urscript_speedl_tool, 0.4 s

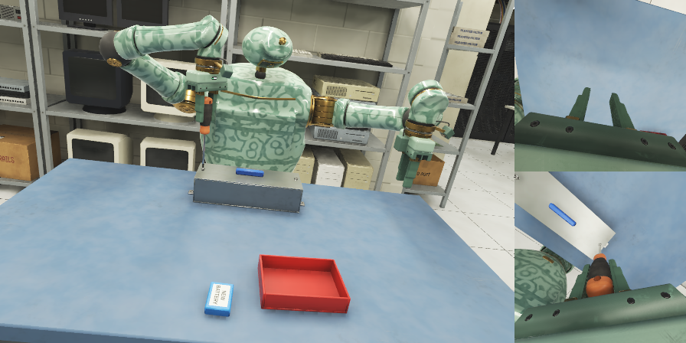R -115 233 958, 1 100 -1, -61 -1 -80, 31. L 423 314 859, 0 100 0, -1 0 -100, 36. Base. Camera 463, 4 36 93, 99 -12 0

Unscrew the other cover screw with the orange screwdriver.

speedl(in_tool([0.002, 0.005, 0.000, 0.00, 0.00, -2.10]), a=5) # right
rq_move(255) # right
speedl(in_tool([0.000, 0.000, 0.000, 0.00, 0.00, 0.00]), a=5) # left
rq_move(171) # left
set_base([0.000, 0.000, 0.000])
